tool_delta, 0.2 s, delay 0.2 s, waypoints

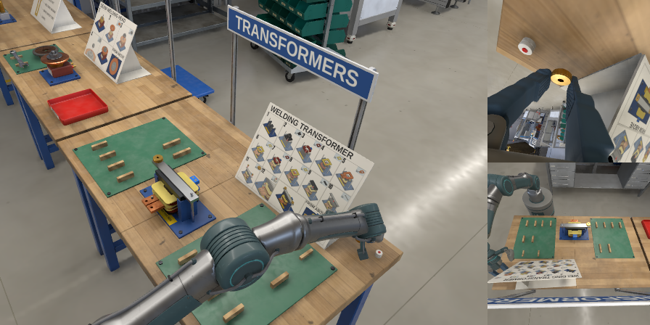R 381 892 768, 21 81 55, -93 0 36, 30. Base. Camera 929, 3 63 77, 100 -4 0

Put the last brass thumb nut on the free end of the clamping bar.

R506533454500501500470 B500499500
